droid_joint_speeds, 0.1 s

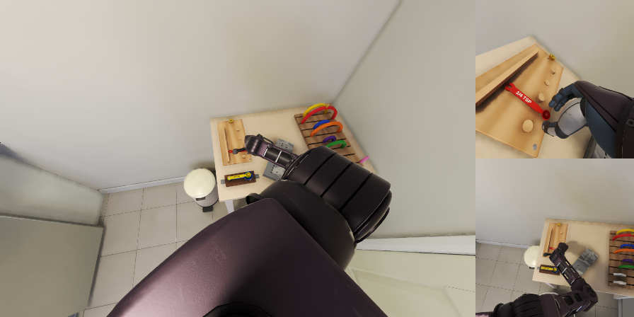R joints -11 39 -10 102 2 -62 64, 385 -352 30, 0 0 -100, 79 -61 0, 27, tips 13 19 104, 20 58 105, 5 59 105, -8 34 55, -18 32 50. Torso joints 859. Base. Head -40 62. Camera 99 -45 703, 36 -31 -88, -65 -76 0

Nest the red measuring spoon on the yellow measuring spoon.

[0.01, -0.01, 0.00, -0.07, -0.01, 0.07, 0.00, 0.65, 0.000, 0.000, 0.000, 0.000, 0.000, 0.000, 0.000, 0.000, 0.000, 0.000, 0.000, 0.000, 0.000, 0.000, 0.000, 0.000, 0.000, 0.000, 0.00, 0.00, 0.00]
